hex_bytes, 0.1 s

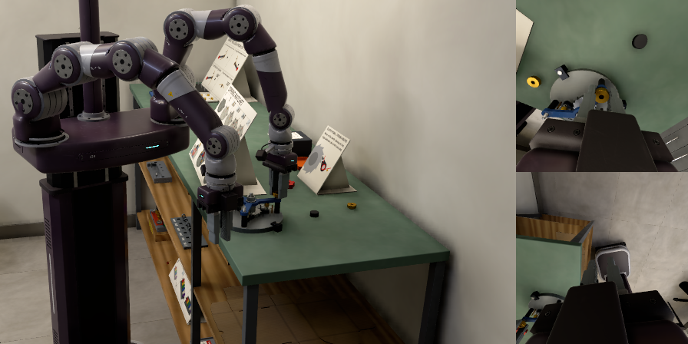R -62 639 1333, 0 100 -1, -80 0 -59, 21. L 86 678 1718, 1 100 0, 66 -1 -75, 25. Base. Camera 756, 1 34 94, 100 -4 0

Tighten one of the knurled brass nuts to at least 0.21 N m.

800800800800800800C6B8028068007FD805ABBD5F800800800
